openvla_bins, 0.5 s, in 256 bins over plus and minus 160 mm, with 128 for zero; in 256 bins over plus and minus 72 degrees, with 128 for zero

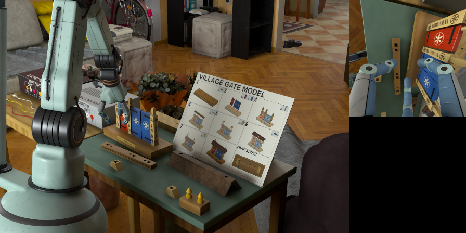R -208 5 1780, 7 81 59, 93 -26 25, 49, tips 0 -32 147, 28 16 147, -28 16 147. Base. Camera 812, -1 -92 -38

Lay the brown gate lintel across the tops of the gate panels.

149 192 121 104 87 112 87 128 128 128 128 128 128 128 128 128 128 128 128
